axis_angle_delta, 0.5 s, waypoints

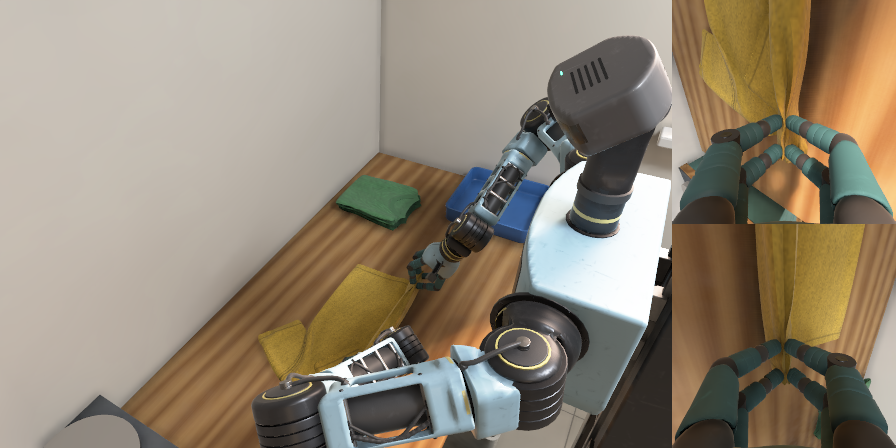R 374 -219 67, 50 0 -87, 87 0 50, 0, tips 18 -9 128, 19 7 129, -19 10 129, -19 -8 128. L 374 133 67, 50 0 -86, -86 0 -50, 1, tips 18 9 128, 19 -8 129, -19 -8 129, -19 8 129. Base. Camera 57 647 987, 42 -65 -63, -86 -51 -4

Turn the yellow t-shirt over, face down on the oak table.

right position: -4.0 0.0 -3.4; rotation: 0.84 -0.52 0.16 0.5; gripper: 0.0; thumb: 0.0 2.5 -1.6; index: 0.0 -3.6 -3.0; middle: 0.0 -3.9 -3.1; ring: 0.0 3.7 -3.0
left position: -4.0 0.0 -3.4; gripper: 0.0; thumb: 0.0 -2.5 -1.6; index: 0.0 3.7 -3.0; middle: 0.0 3.8 -3.2; ring: 0.0 -3.7 -3.1
base: 0.0 0.0 0.0
